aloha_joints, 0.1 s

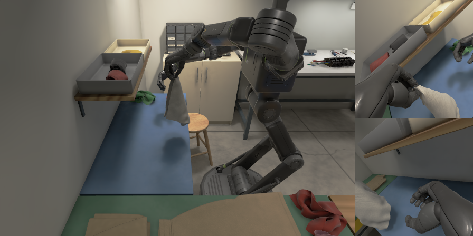R joints 41 50 -49 98 103 -40 23, 476 -107 1009, -23 82 -53, 96 27 -1, 29, tips 15 25 124, 21 69 125, 4 69 125, -13 69 121, -27 71 110. L joints 136 46 -124 124 78 -48 68, 437 120 1165, 7 -12 -99, -95 29 -10, 0, tips 15 -42 123, 21 -55 126, 4 -54 125, -13 -49 122, -28 -51 109. Torso joints 370. Base. Camera 431 1033 1538, -1 -84 -55, -100 1 0
[2.367, 0.806, -2.165, 2.160, 1.369, -0.831, 1.194, 0.00, 0.015, -0.042, 0.123, 0.021, -0.055, 0.126, 0.004, -0.054, 0.125, -0.013, -0.049, 0.122, -0.028, -0.051, 0.109, 0.722, 0.877, -0.859, 1.713, 1.797, -0.690, 0.395, 0.30, 0.015, 0.025, 0.124, 0.021, 0.069, 0.125, 0.004, 0.069, 0.125, -0.013, 0.069, 0.121, -0.027, 0.071, 0.110, 0.370, 0.000, 0.000, 0.000]

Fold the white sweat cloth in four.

[2.351, 0.842, -2.155, 2.134, 1.474, -0.755, 0.970, 0.00, 0.016, -0.053, 0.119, 0.021, -0.046, 0.122, 0.004, -0.052, 0.124, -0.013, -0.049, 0.122, -0.028, -0.051, 0.109, 0.713, 0.827, -0.848, 1.673, 1.836, -0.699, 0.356, 0.30, 0.015, 0.025, 0.124, 0.021, 0.069, 0.125, 0.004, 0.069, 0.125, -0.013, 0.069, 0.121, -0.027, 0.071, 0.110, 0.370, 0.000, 0.000, 0.000]
